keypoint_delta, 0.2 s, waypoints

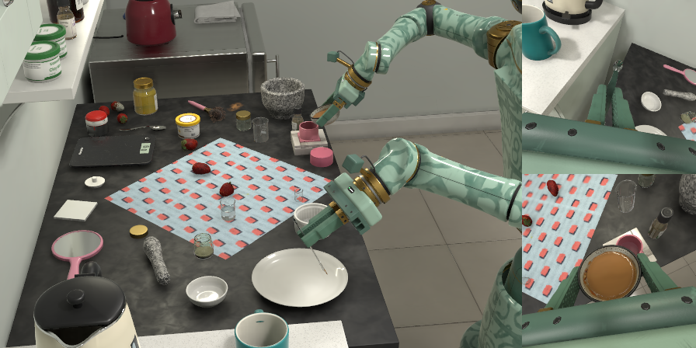R 135 894 1883, -62 78 12, 18 0 98, 81. L 54 766 1127, -82 50 -28, -33 0 95, 11. Base. Camera 1016, -2 49 87, 100 3 0

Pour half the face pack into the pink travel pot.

R513500518505505515507505493 L500500500502500495499500504 B500500500
